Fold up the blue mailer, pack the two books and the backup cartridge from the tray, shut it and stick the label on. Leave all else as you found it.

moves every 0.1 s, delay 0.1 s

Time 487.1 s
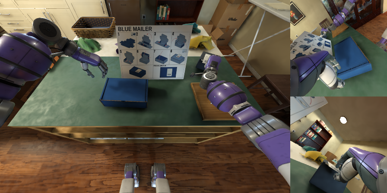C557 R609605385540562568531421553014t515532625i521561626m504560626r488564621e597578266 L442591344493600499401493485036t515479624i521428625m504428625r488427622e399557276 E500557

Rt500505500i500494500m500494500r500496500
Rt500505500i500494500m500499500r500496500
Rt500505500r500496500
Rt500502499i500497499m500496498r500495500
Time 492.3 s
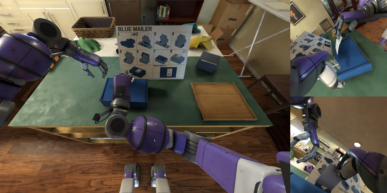C557 R480583329507553585505415553000t516540624i522551625m504553626r487546621e548599260 L442591344493600499401493485036t515479624i521428625m504428625r488427622e399557277 E500557

R499523499
R499523492
R500522488e503503492
R500520489e502503494
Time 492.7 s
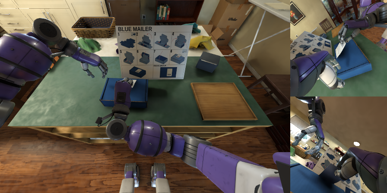C557 R480593327508553585506415552000t516540624i522551625m504553626r487546621e548600257 L442591344493600499401493485036t515479624i521428625m504428625r488427622e399557277 E500557

R499517492e501502494
R499513495e500502495
R500507497e500501498
hold
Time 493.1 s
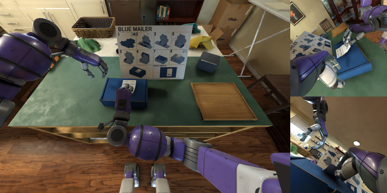C557 R480599324508553585506415553000t516540624i522551625m504553626r487546621e549601255 L442591344493600499401493485036t515479624i521428625m504428625r488427622e399557276 E500557

hold
hold
hold
hold
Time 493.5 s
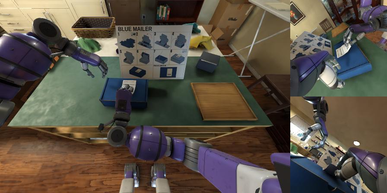C557 R480598324508553584506415553000t516540624i522551625m504553626r487546621e549601255 L442591344493600499401493485036t515479624i521428625m504428625r488427622e399557276 E500557

R500499500
hold
hold
hold
R500500500500501500500 L523502500
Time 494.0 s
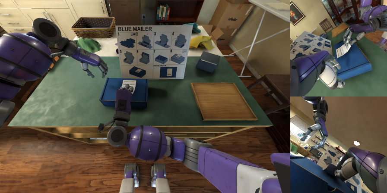C557 R480598324508553584506415553000t516540624i522551625m504553626r487546621e549601255 L442591344493600499401493485036t515479624i521428625m504428625r488427622e399557276 E500557

R499500500500502500500 L546505501500501500500
L557506502501502500500
L555505502501502500500
L554507501
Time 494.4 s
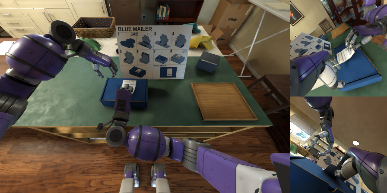C557 R479598324509553584507415552000t516540624i522551625m504553626r487546621e548601255 L460593344493600499401493487036t515479624i521428625m504428625r488428622e407561283 E500557

L548510501500501500500
L531517500
L512521500
L502519500
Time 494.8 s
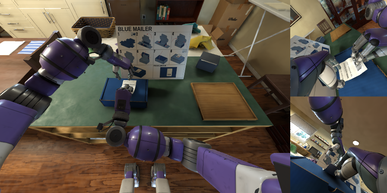C557 R479598324509553584507415553000t516540624i522551625m504553626r487546621e547601255 L477599344493600499401493488036t515479624i521428625m504428625r488428622e415565286 E500557

L500514500
L500507500
Rt502509497i499492497r500499500
hold
